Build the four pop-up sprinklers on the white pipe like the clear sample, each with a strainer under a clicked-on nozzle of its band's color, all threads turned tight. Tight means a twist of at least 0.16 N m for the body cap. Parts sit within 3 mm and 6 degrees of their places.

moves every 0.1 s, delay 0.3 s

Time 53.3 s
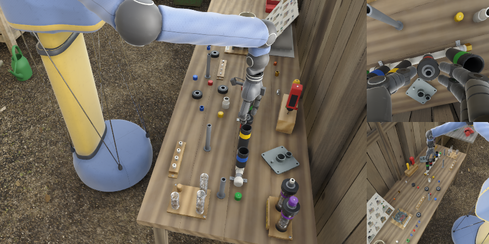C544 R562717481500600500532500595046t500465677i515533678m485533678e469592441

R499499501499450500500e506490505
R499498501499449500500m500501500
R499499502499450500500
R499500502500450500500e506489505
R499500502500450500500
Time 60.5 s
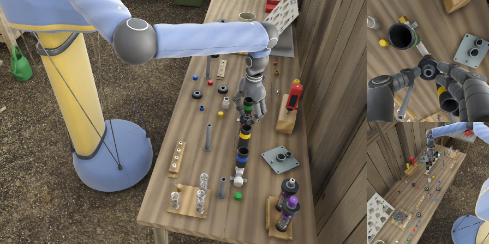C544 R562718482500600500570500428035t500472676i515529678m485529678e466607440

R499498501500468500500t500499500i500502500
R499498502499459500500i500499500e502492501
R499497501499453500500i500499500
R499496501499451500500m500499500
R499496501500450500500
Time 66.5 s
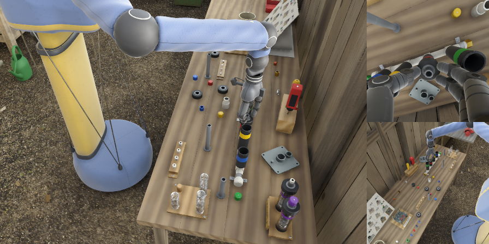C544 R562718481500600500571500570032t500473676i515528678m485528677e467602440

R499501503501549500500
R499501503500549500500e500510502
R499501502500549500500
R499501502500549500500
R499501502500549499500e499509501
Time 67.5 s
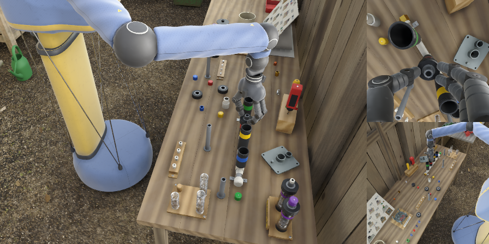C544 R562718482500600500567500426032t500473676i515528678m485528677e466611440

Rt500507499i500493499m500496500
Rt500507498m500495499
Ri500493498
Rt500506498m500495498
R499498501500500500500
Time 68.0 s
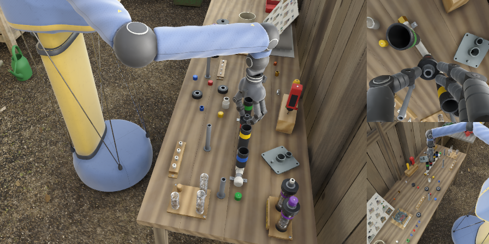C544 R562718481500600500566501425028t500477675i515528678m485527678e466610440

hold
Ri500493498
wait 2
R499499502499499499500t500503499i500495498m500497499
R499502502499497499500t500495500i500501499m500503500e502497501
R499502502499493500500t500487501i500508500m500509500e503490501
R499502502500488500500t500485502i500510501m500510501e506487502
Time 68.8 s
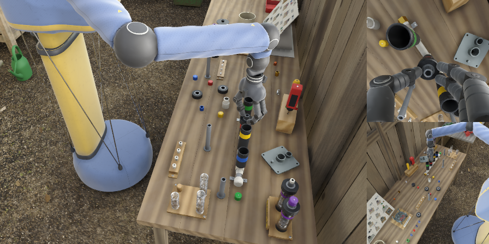C544 R562718481500600500566500425028t500476675i515528678m485527677e465610440

R499501502500479500500t500483503i500509501e505481501
R500499501499470499500t500492501i500504500
R499497501499462499500t500498500e503490501
R498498501500456500500m500501500
R499495501500452500500e505489502
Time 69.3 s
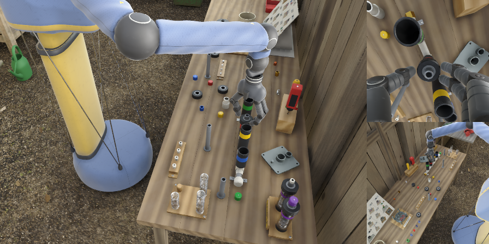C544 R563719482500600500586500449055t500460677i515537678m485537678e467602440

R499488501499451500500t500501500e503485501
R500482501499450500500e502482501
R500487501499450500500
R499495501499451501500
R499499501499451501500
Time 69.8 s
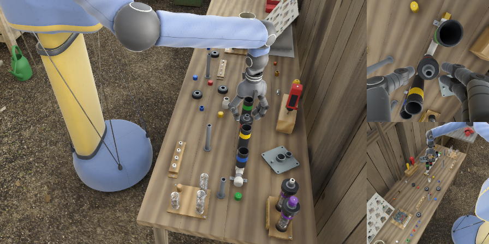C544 R562715481501600500594500534054t500461677i515537678m485537678e468595440

R500498501500451500500e505490503
R499498501500451500500
R499497501499451500500
R499498501499451500500
R500498501499451500500e506489505
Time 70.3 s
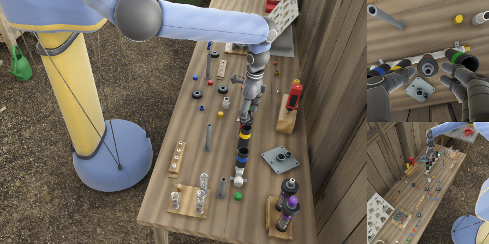C544 R563714481500600500539500592054t500461677i515537678m485537678e469590441

R500499501500452500500
R500500502500454500500
R499503502499456500500
R499505502499456500500
R499508502500453500500
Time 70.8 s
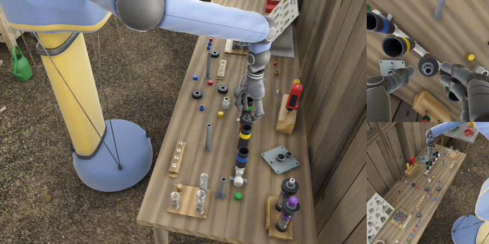C544 R563715481500600500444500583054t500461677i515537678m485537678e471583442

R499509501500451500500
R499505501499449499500
R499499502499449499500
R499490502499449500500e506483507
R499483502499449500500e505478507
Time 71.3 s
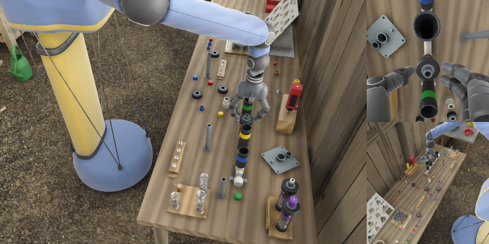C544 R563719481500600500400500509054t500461677i515537678m485537678e474580445

R500493502500456500500e504495504
R499514501500467500500e504514502
R498520500500480500500e504517502
R500508500500492500500e503509502
R499499501e502505501
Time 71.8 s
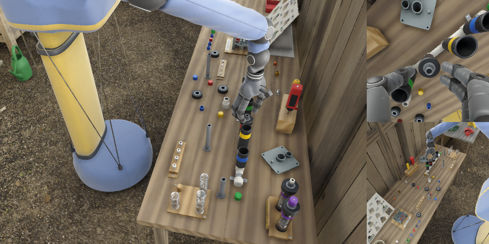C544 R562718482500600500426500433054t500461677i515537678m485537678e475575447

hold
hold
R499498502500502500500t500502500i500498500m500498500
R500498501500505500500t500505500i500495500m500495500
R500499501500513500500t500505500m500495500
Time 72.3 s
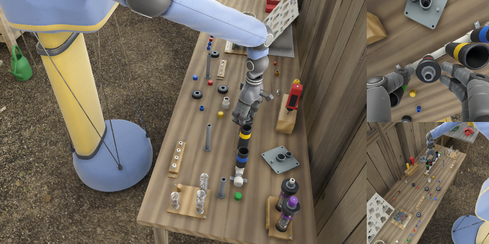C544 R563721482500600500431500427054t500461677i515537678m485537678e476577447

R499499501500523500500t500505500i500501500m500495500
R499498501500536499500t500501500i500499500m500499500
R499499501500546499500t500507498i500494499m500495499
R499499501500549500500t500513496i500489498m500490497e498516497
R499499501501550500500t500518495i500486497m500486497
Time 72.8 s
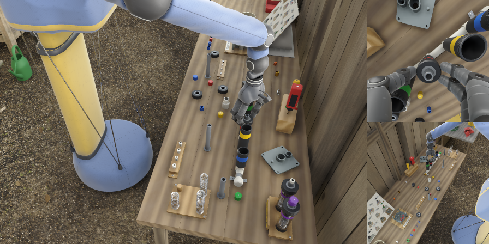C544 R563721482500600500411500455048t500465677i515536678m485534679e474580445

R499498501501550500500m500488497
R498498500500550500500t500518495m500488497e498515498
R498498500500550500500i500487497
R498499501500550500500
R497498501501547500500e498514498
